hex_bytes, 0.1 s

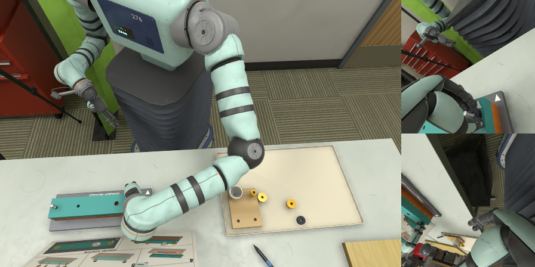R -289 659 431, 56 -25 -79, 42 91 1, 81, tips 13 -10 103, 18 89 104, 3 90 105. L -160 716 184, -4 100 -2, 57 1 -82, 17, tips 12 -23 105, 18 -51 105, 3 -53 105. Base. Camera 792, 3 87 50, 100 -3 0

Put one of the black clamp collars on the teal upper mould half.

800800800800800800000800800800800800800800800800800800800800800800FA680182480C7F87ED803800800800800800800
